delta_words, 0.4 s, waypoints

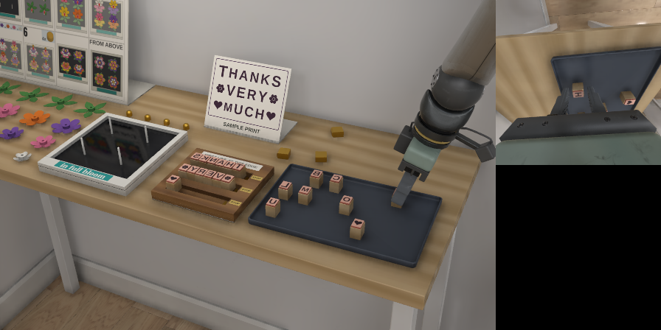R 240 669 930, -26 96 13, -44 0 -90, 35. Base. Camera 705, -2 55 84, 100 4 0

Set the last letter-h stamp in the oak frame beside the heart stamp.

R right 1 down 5 tipaway 0 B500500500
